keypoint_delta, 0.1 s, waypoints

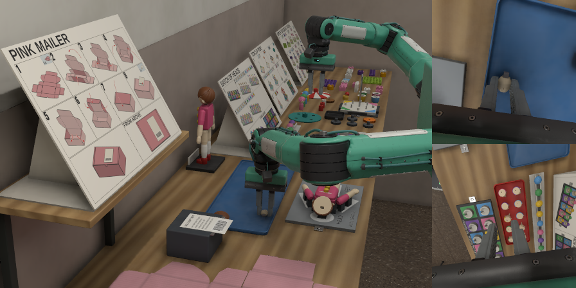R 338 519 1948, 1 100 1, -95 1 30, 23. L 147 756 1528, 0 100 0, -97 0 25, 19. Base. Camera 773, 0 34 94, 100 -1 0

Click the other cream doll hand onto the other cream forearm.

R500500500500501501500500501 L505483505517500495480500504 B500500500
